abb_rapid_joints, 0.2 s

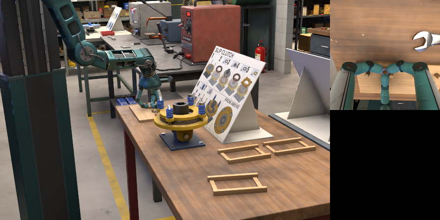R joints -82 13 73 32 -59 125, 85 421 9, 0 0 -100, 61 -80 0, 14, tips 0 -15 136, 13 8 135, -13 8 135. Torso joints 824. Base. Camera 1456 -641 529, -74 61 -29, 65 76 -4
MoveAbsJ [-82.5,12.7,73.2,31.9,-59.4,125.3], vmax, fine, tool0;
g_MoveTo 13.8;
Set_thumb [0.0,-15.2,135.5];
Set_index [13.2,7.6,135.4];
Set_middle [-13.1,7.6,135.4];
Set_torso [823.9];
Set_base [0.0,0.0,0.0];

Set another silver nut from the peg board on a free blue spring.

g_MoveTo 0.0;
Set_thumb [0.0,-11.5,133.9];
Set_index [8.5,4.8,132.9];
Set_middle [-8.5,4.8,133.0];
